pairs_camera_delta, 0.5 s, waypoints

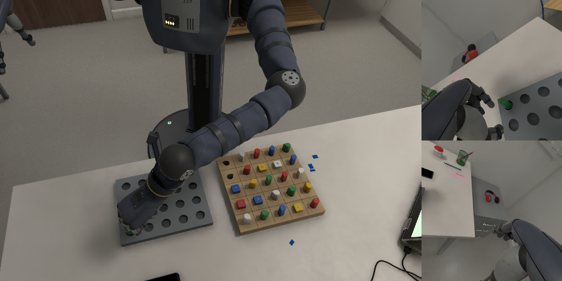R -478 -210 757, -1 63 78, -30 74 -60, 96, tips 15 -12 123, 21 106 124, 4 106 125, -13 107 122, -28 104 102. L -168 189 742, -1 62 78, 90 -34 28, 20, tips 15 -23 124, 15 -71 125, 7 -44 73, -10 -40 66, -21 -39 60. Camera 1526, 1 -63 -78

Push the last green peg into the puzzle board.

R: position x=+1 y=+0 z=+0 rotation rx=+0.0 ry=+0.0 rz=-0.1 | L: position x=-39 y=+15 z=+13 rotation rx=-0.1 ry=-2.0 rz=-1.9 grip=-1 thumb thumb_x=+0 thumb_y=+0 thumb_z=+0 index index_x=+0 index_y=+1 index_z=+0 middle middle_x=+0 middle_y=+0 middle_z=+1 little little_x=+0 little_y=+0 little_z=+0
